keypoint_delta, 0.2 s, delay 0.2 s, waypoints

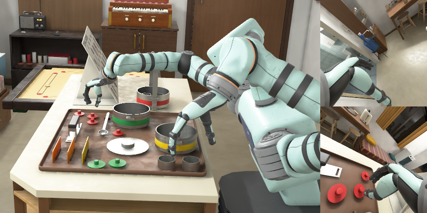R -231 572 1669, -6 100 3, -83 -7 55, 26, tips 13 20 105, 20 59 105, 6 59 105. L 82 372 853, 0 100 0, 86 0 52, 81, tips 13 10 103, 18 -89 104, 3 -90 105. Base. Camera 640, 2 33 95, 100 -5 0

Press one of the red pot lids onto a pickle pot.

R500536501496500504507502496t500505500i500496500m500496500 L500500500 B500501500
